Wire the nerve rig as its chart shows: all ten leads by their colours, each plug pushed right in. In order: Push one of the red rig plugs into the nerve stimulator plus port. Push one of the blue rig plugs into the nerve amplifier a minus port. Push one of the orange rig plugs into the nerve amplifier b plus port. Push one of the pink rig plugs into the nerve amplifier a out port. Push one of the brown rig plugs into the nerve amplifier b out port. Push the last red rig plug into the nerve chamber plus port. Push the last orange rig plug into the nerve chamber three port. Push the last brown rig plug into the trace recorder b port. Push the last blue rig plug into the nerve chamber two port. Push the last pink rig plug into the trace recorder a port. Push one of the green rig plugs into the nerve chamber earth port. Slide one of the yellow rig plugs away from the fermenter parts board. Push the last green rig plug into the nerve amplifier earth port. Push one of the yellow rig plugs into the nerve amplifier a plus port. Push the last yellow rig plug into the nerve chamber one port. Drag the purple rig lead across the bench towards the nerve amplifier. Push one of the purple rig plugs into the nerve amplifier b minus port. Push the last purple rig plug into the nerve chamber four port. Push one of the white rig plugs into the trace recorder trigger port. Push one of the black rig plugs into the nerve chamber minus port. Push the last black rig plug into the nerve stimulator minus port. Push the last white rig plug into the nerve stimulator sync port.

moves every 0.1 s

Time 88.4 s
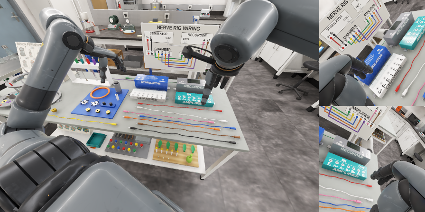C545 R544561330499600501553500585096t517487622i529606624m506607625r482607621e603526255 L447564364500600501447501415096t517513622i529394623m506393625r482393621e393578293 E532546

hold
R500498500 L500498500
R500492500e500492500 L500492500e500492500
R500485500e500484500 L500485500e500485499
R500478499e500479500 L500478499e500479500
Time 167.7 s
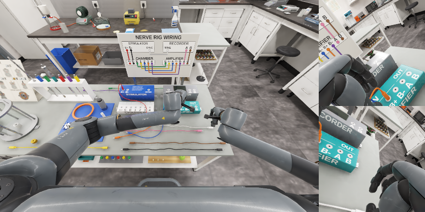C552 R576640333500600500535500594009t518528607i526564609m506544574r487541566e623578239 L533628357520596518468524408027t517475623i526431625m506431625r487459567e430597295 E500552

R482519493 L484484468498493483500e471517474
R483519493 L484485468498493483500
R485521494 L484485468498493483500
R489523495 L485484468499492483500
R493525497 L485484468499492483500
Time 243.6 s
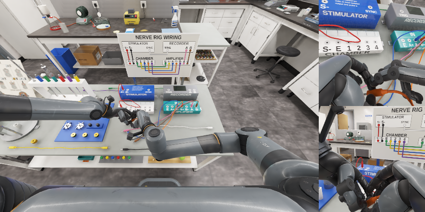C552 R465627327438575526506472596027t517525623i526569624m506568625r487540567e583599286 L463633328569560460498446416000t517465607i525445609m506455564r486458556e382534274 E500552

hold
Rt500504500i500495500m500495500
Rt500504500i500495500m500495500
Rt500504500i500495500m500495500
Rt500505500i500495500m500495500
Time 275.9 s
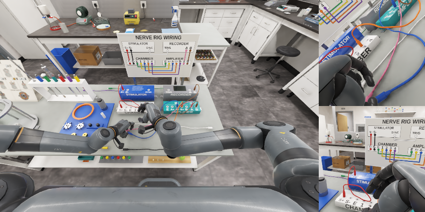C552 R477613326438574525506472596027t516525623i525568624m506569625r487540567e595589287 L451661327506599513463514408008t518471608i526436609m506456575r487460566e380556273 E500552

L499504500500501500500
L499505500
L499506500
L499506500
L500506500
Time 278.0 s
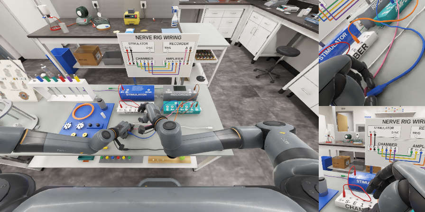C552 R477613326438575525506472596027t516525623i525568624m506569625r487540567e595589287 L451665327506599513462514408002t517468608i525441609m506456575r487460566e380559274 E500552

Li499505500
Lt501502500i500503500
L500501500t501500498i500502498
Lt501497497i500503497m500500497r500499498
Lt501495497i500503497r500500497
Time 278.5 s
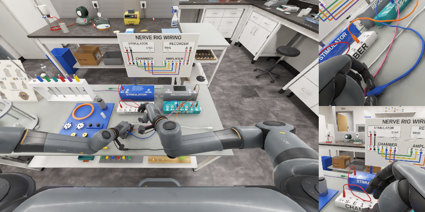C552 R477613326438575525506472596027t516525623i525568624m506569625r487540567e595589287 L451665327506599513463514408001t517467607i525445608m506456573r487460565e380559274 E500552

Lt501494498i500504498m500500497r500500497
Lm500500497r500500497
L500501500m500500497r500500497
Li500505498m500500497r500500497
Lt501496499m500500497r500500497
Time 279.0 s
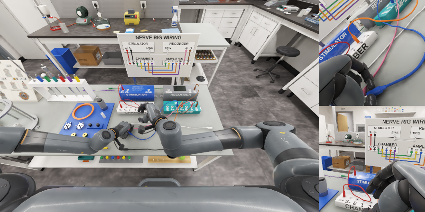C552 R477613326438574525506472596027t516525623i525568624m506569625r487540567e595589287 L451666327506599513462514408000t517466606i525445608m506456568r487460560e380559274 E500552

hold
Lm500500497r500499498
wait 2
Lt501494498i500506497m500499498r500499499
L501502500t501492497i499508495e497509491
Lt501491497i499509495r500499499e493515481
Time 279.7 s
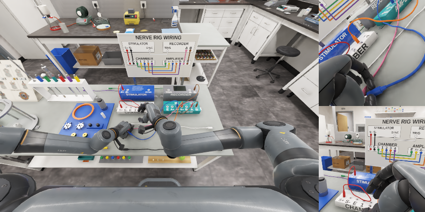C552 R477613326438574525506472596027t516525623i525568624m506569625r487540567e595589287 L451666327506599513462514408000t517466606i525445608m506455564r487458557e380561272 E500552

L500501499r500499499e494517479
Le495517479
L500501500e496518479
Le497518478
Le498518478
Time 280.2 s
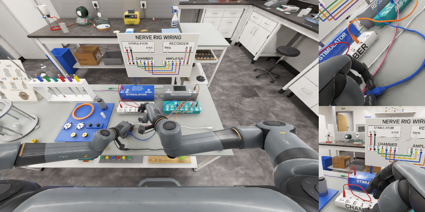C552 R477613326438574525506472596027t516525623i525568624m506569625r487540567e595589287 L451665327506599513462514408000t516465606i525445609m506455563r486457557e377569261 E500552

Le500519479
L501501500e501520478
Le502521477
Le503520477
Le505521477
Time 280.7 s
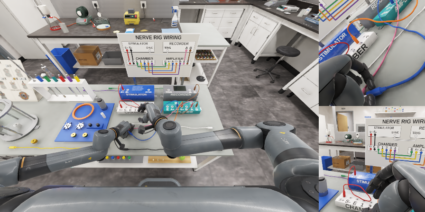C552 R477613326438575525506472596027t516525623i525568624m506569625r487540567e595589287 L451665327506599512462514408000t516465606i525445609m506455563r486457556e378579250 E500552

Le507522476
L500501500e508522476
Le510522476
Le512522476
Le515523476
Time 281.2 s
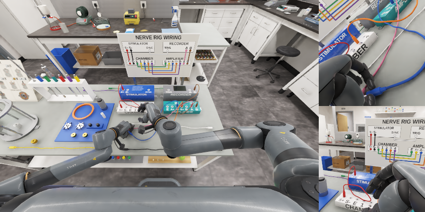C552 R477613326438574525506472596027t516525623i525568624m506569625r487540567e595589287 L451666327506599512462514408000t516465606i525445609m506455563r486457556e382590238 E500552

L501500501e516523477
L501491500e509511485
L500480500
L500470502497498497500t503492497i499510493
L502466502492495494500
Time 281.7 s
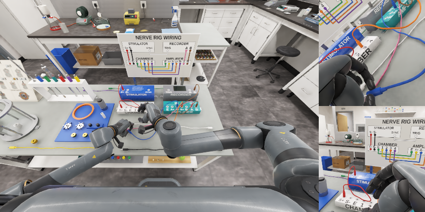C552 R477613326438574525506472596027t516525623i525568624m506569625r487540567e595589287 L451658327507599511464513408000t516465606i525445609m506455563r486457556e384592232 E500552

L504469502489493492500
L505477501487493491500
L505483502487492491500
L505486502487492490500
L505488502486492490500
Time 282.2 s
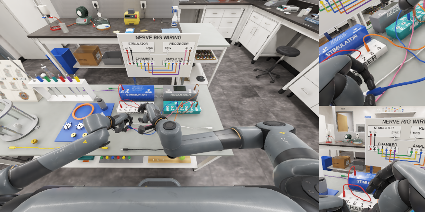C552 R477613326438574525506472596027t516525623i525568624m506569625r487540567e595589287 L454647327521597493477498403000t516465607i525445609m506455563r486457556e379585240 E500552

L505489502486492490500
L505490502487492490500
L504490502487492490500
L505491501486492490500
L505490501487492490500
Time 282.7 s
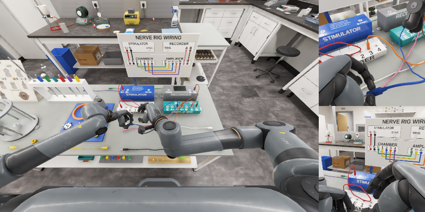C552 R477613326438574525506472596027t516525623i525568624m506569625r487540567e595589287 L458640328544585473490474404000t516465607i525445609m506455563r486457556e378582245 E500552

L505491501487492490500
R500500500 L505491501487492490500
R498503502 L505491501486493490500
R494506505 L505491501486493491500
R489512503 L504493501489493492500
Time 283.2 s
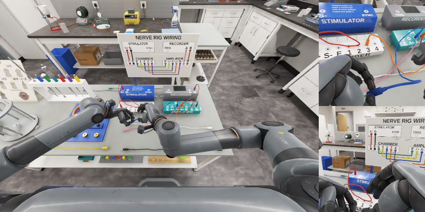C552 R476614327438574525506472596027t516525623i525568624m506569625r487540567e594590287 L461635328563567461497452412000t516465607i525445609m506455563r486457556e379583249 E500552

R485517498 L503495501492495494500
R485517496 L501498500495497496500
R487513498e488507503
R493508499 L500500500500500500500t503493498i499511493
hold
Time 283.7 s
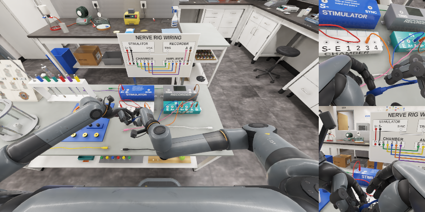C552 R469622326438575525506472596027t516525623i525568624m506569625r487540567e588594288 L462633328570559460498446416000t516465607i525445609m506455563r486457556e380583249 E500552

R500500500
hold
L500499499
R500502502498498501500
R499506504495495502500 L500500500
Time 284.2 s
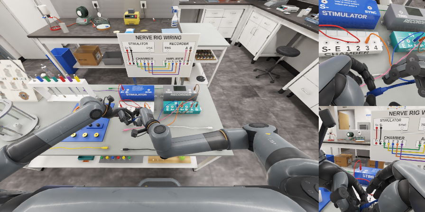C552 R469622327438574524505473596027t516525623i525568624m506569625r487540567e588594288 L462633328569560460498446416000t516466607i525445609m506455563r486457556e379583249 E500552

R499508505493494503500
R499508505493494503500
R496509502495495502500
R492509499
R493507498
